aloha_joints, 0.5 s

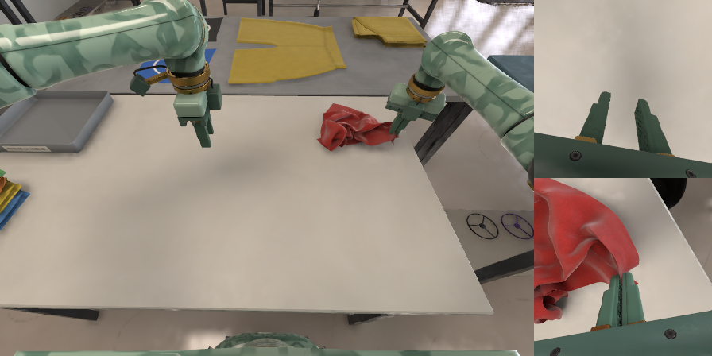R joints 78 35 -60 55 99 -108 74, 637 -353 81, 8 0 -100, -41 -91 -3, 2. L joints 101 29 -91 90 126 -109 7, 529 130 164, -1 0 -100, 100 1 -1, 30. Torso joints 290. Base. Head 0 54. Camera 159 0 516, 59 0 -81, 0 -100 0
[1.757, 0.509, -1.593, 1.577, 2.206, -1.899, 0.121, 0.27, 1.356, 0.612, -1.043, 0.964, 1.731, -1.889, 1.287, 0.02, 0.290, 0.000, 0.000, 0.000, -0.002, 0.942]

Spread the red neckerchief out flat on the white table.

[1.757, 0.509, -1.593, 1.578, 2.206, -1.899, 0.122, 0.27, 1.412, 0.688, -1.036, 1.208, 1.807, -2.011, 1.320, 0.01, 0.290, 0.000, 0.000, 0.000, -0.002, 0.941]
